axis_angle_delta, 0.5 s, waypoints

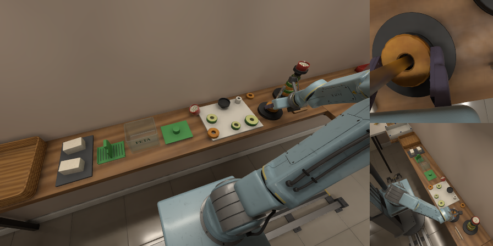R 382 -431 45, 58 -5 -82, -9 -100 0, 55. Base. Camera 12 160 573, 60 -20 -78, -32 -95 0

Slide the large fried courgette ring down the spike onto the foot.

position: 0.0 0.0 0.0; rotation: -0.14 -0.56 0.82 0.2; gripper: 7.2
